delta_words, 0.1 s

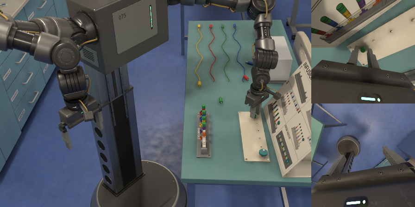R -268 796 873, 0 100 0, -71 0 -71, 110. L 381 1109 1309, 0 100 0, -75 0 -66, 26. Camera 1138, -4 62 79, 100 6 0

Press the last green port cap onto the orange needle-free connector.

R right 0 L down 4 tipaway 0
